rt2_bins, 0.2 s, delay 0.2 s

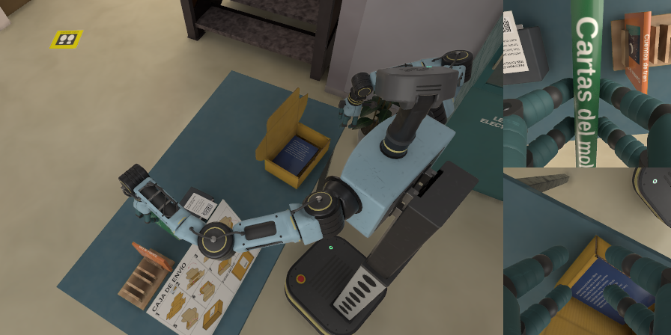R 352 -301 980, 11 0 -99, -70 71 -7, 28, tips 19 -22 131, 19 22 131, -19 22 131, -19 -21 131. L 520 516 1056, 0 1 -100, -19 98 1, 11, tips 18 13 130, 19 -14 131, -19 -14 131, -19 13 131. Base. Camera -99 606 2121, 41 -35 -84, -69 -72 -4

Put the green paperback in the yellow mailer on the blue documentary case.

0 128 128 128 128 128 128 191 128 128 128 128 128 128 128 128 128 128 128 128 128 128 128 128 128 128 255 128 128 128 128 128 128 128 128 128 128 128 128 122 105 123
